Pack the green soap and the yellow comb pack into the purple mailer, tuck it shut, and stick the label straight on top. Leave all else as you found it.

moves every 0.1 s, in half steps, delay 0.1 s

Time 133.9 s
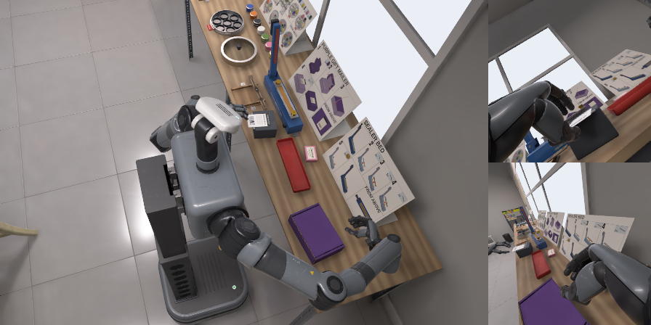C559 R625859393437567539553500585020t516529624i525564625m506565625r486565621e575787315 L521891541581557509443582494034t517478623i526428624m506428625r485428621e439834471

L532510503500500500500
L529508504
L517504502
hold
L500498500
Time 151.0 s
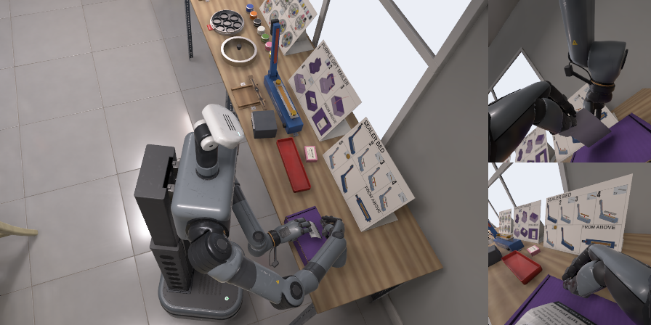C559 R607890410457567561582500557000t516542623i524552625m506553625r488544617e550811319 L585871394572558538446582479000t517459624i524446625m506446625r487451621e496847451

L504488500
hold
L502500501
hold
R503502499
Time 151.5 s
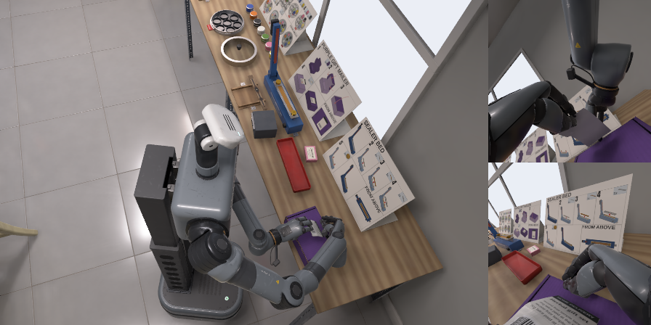C559 R607890410457567561582500557000t516542623i524552625m506553625r488544617e550811319 L586869395572557538446582479000t517459624i524446625m506446625r487451621e496846451

R506484492
R513466480501498498500e510472476
R517458464499492493500e507470470
R521462448498488487500e499478468 L501500498
R519468438499484486500 L510502503498500499500
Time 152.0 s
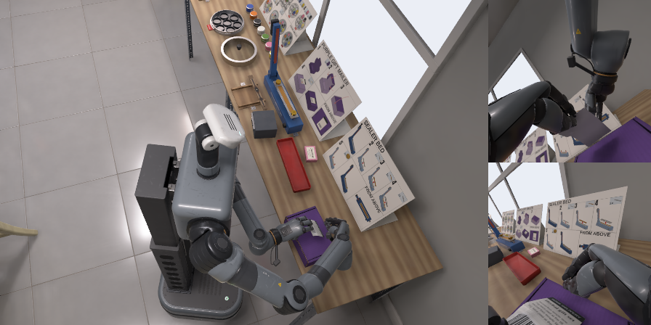C559 R610883404458569559580497560000t516542623i524552625m506553625r487551621e552807314 L586870395572558538446582479000t517459624i524446625m506446625r487451621e496847451

R517472439497482485500 L521504511496498498500
R510484456497478480500 L532512517495496497500
R503492472496474478500 L534520518495494497500e523500494
R496498478494474477500 L516528508
R495498479495474475500 L496534500
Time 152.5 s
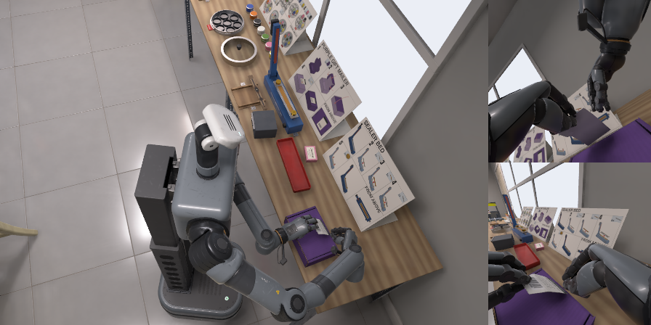C559 R613878391461578548564486575000t516542623i524552625m506553625r487551621e550805308 L593873398572557539449582474000t517459624i524446625m506446625r487451621e499847451

R492498477495474475500 L481534492
R492496477497474476500 L480534491
R492498480497474476500 L481534492
R492500482495474475500e502492492 L483536493
R490502490495474475500 L485536494
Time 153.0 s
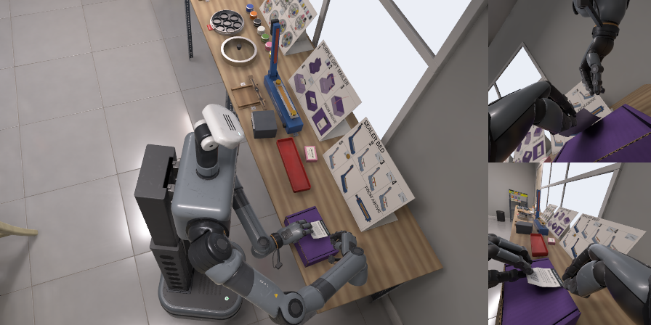C559 R611878385471588536539476589000t516542623i524552625m506553625r487551621e549805306 L588883396572557539449582474000t517459624i524446625m506446625r487451621e499847448

R485506499494474477500 L485532494
R475512521495476479500 L488522496
R470518539496480482500 L494512499
R467520548498482483500 L500506500500500500500
R470518548498482483500
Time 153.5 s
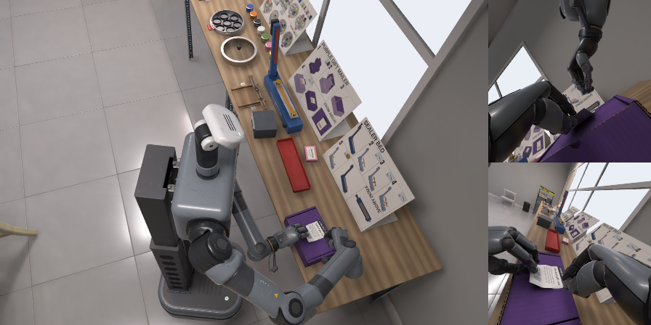C559 R605882390484595527511475596000t516542623i524552625m506553625r487551621e549805307 L586889395572557539449582474000t517459624i524446625m506446625r487451621e498846445

R468520547498482483500
R470518543497484485500e506502514
R481512526498490490500e507496508 L499500502
Re504498502
R500500500500500500500
